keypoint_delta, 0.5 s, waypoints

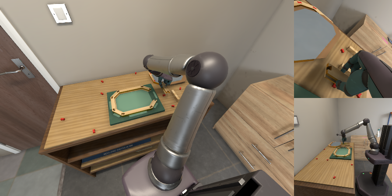R 120 507 596, 1 100 0, 94 -1 33, 9, tips 15 30 124, 15 63 125, 7 45 63, -10 43 56, -22 42 51. Base. Camera 602, 0 73 68, 100 0 0

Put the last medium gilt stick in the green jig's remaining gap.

R419517471507500501490501494t502520494i503481493m500500501r500499500l501500500 B500500500
